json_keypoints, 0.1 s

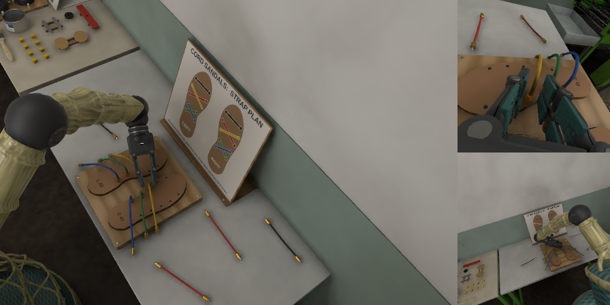R 680 -78 77, -25 -80 -55, -95 30 0, 24. Base. Camera 456 -715 1206, 37 43 -82, 83 -55 8
{"arm": {"points": [710.1, 18.1, 142.6, 700.8, -84.4, 77.0, 658.4, -71.0, 77.1]}, "base": [0.0, 0.0, 0.000]}

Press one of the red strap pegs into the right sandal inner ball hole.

{"arm": {"points": [717.3, 33.2, 176.0, 711.1, -66.5, 105.9, 668.5, -53.8, 105.8]}}
